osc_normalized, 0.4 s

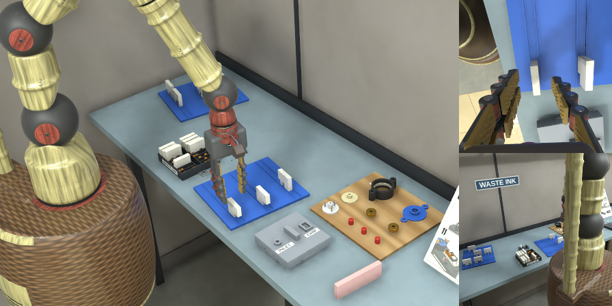R 328 -253 92, 1 1 -100, 94 -35 0, 44. Base. Camera -620 -1279 1171, 56 60 -57, 68 -73 -9

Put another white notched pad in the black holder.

[-0.014, -0.026, -0.038, 0.002, -0.013, 0.053, 0.33, 0.000, 0.000, 0.000]
